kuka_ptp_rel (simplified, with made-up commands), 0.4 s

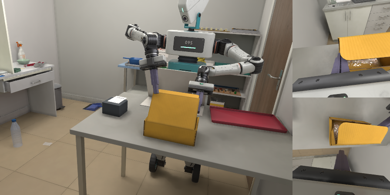R joints 103 21 -107 64 105 -57 45, 676 -84 224, 37 28 -89, 2 95 30, 0. L joints 75 34 -94 106 21 -71 88, 619 122 137, 80 0 -60, 1 -100 2, 2. Torso joints 389. Base. Camera 1628 119 531, -91 -24 -33, -28 96 6

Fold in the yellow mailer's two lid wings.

R: PTP_REL {A1 -1.59, A2 -4.19, A3 0.95, A4 -2.12, A5 2.22, A6 -1.04, A7 1.06}
L: PTP_REL {A1 -0.06, A2 0.24, A3 0.06, A4 0.67, A5 -0.40, A6 -0.36, A7 0.26}
L: GRIP(21.9)
